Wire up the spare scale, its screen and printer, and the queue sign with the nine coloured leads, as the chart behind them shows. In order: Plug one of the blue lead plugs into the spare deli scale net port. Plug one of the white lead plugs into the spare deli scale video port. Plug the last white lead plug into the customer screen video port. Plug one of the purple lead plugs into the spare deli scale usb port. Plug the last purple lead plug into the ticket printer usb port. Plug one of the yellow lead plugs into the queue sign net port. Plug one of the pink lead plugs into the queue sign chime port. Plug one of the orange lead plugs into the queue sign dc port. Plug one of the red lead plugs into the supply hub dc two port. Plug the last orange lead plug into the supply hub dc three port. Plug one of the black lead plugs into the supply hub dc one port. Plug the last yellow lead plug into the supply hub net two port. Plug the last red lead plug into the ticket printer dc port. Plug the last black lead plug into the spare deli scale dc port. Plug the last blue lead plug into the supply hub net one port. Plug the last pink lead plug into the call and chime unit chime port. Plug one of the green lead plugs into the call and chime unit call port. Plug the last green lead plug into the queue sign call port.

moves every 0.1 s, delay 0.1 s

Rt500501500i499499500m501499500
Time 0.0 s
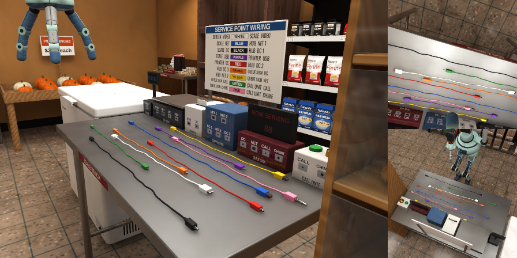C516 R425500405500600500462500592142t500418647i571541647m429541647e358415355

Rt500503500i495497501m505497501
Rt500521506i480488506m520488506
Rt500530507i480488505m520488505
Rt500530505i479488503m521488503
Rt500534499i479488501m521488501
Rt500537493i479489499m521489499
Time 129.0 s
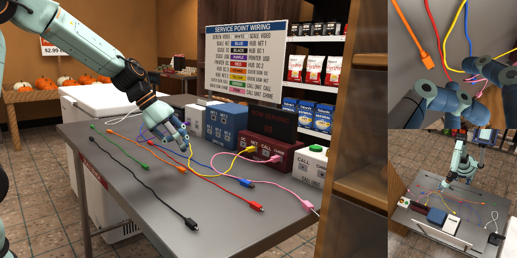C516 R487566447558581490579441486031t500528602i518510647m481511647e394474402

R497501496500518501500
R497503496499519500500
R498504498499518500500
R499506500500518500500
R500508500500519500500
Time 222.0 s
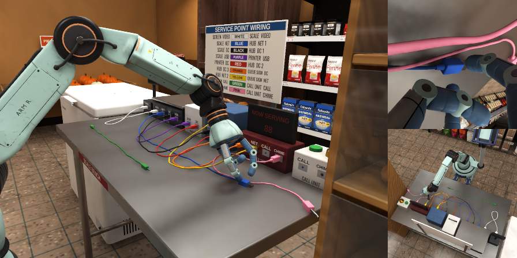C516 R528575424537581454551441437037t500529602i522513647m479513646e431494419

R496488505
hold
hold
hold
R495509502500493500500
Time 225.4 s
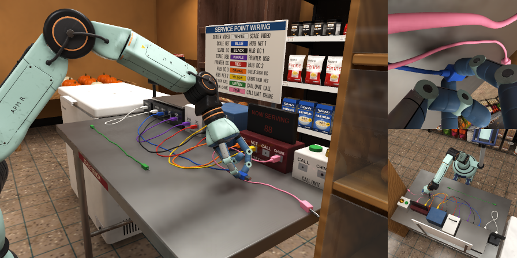C516 R527573422540581457555441441021t500529601i514503643m488502643e428491417

R473491471500511500500
R461496472500508500500
R454497474499506500500
R453497476499506501500
R452498478500506501500
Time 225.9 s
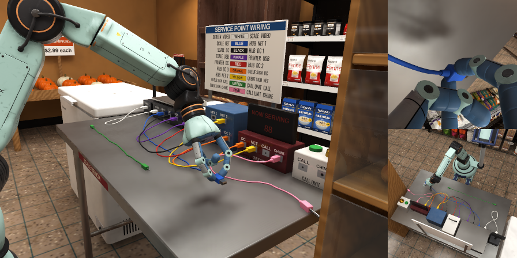C516 R508570406533581451545441433021t500528601i514503643m488502643e416483411

R451498479500506501500
R451497481500505501500
R453496484500504501500
R463493494500499501500
R476491505500493501500
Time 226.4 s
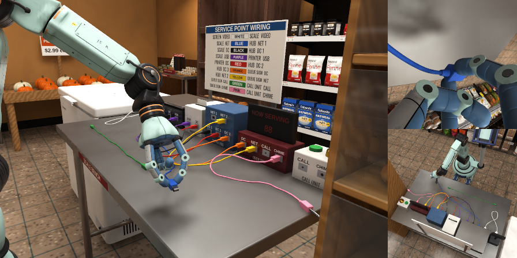C516 R481567396530581450540441430021t500529601i514503643m488502643e391474402

R489490513500487501500
R498489517500483500500
R503489521500482500500
R505488523500482500500
R507488524500482500500
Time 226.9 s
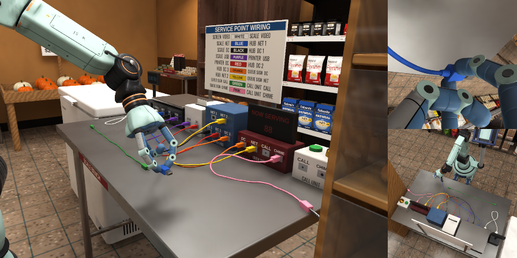C516 R479562405542581459558441444021t500528601i514503643m488502643e383473397

R507488524500481500500
R507488524500481500500
R507489524501482500500
R507490525501482500500
R506491525500482500500
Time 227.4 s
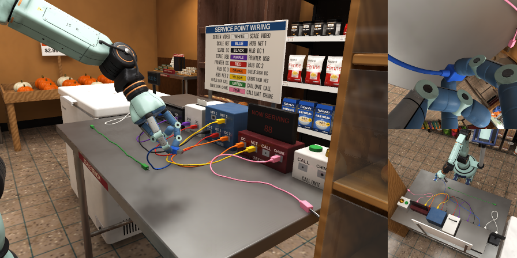C516 R483556419554581476574441467021t500529601i514503643m488502643e380472394

R506491526500481500500
R507492528501481500500
R506493528501482500500
R506494529500482500500
R506494529500481499500
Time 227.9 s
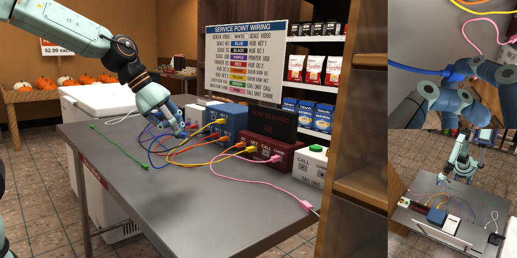C516 R486551435558581496581441494021t500528601i514503643m488502643e380472393

R506494529501481499500
R506493528501482500500
R506494527500482500500
R507494528500481500500
R507495528501482500500
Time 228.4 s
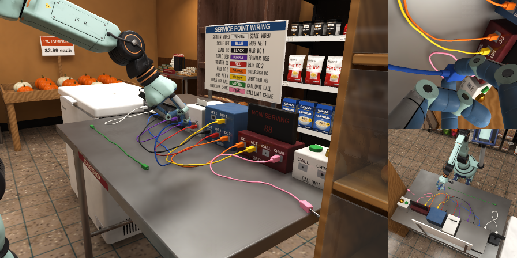C516 R490548451557581516578441523021t500529601i514503643m488502643e384473395

R507497531501483500500
R508500534500485500500
R510503541500489500500
R513507546501494500500
R520511546501495500500
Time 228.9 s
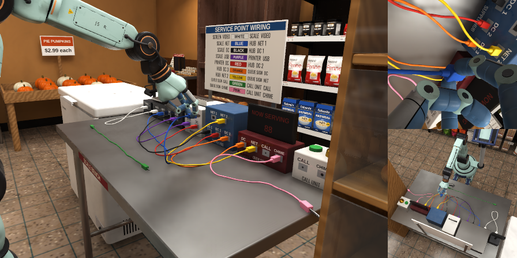C516 R494548471550581530569442543021t500528601i514503643m488502643e394474402

R526512541501495500500
R527511529501496499500
R524508520
R514504509
R504501502500499500500
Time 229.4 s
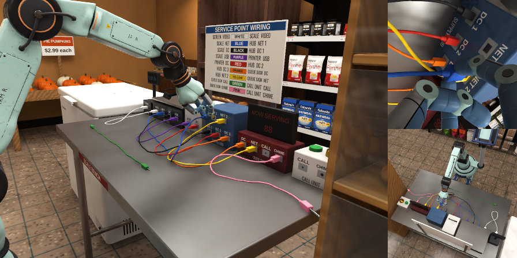C516 R507553489548581533566441546021t500529601i514503643m488502643e410481414

hold
hold
R497505509501499498500
R495508517500498497500
R495509519500497497500
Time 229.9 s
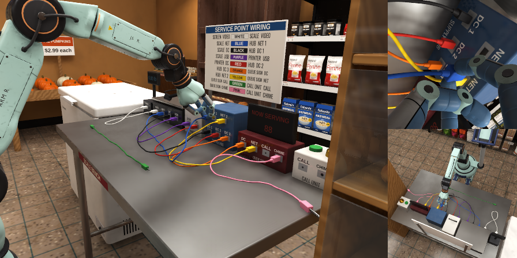C516 R506554491549580535564440548021t500528601i514503643m488502643e411482415

R497507516500497497500
R500505511500498498500
R502502507
R504501505
R505500504
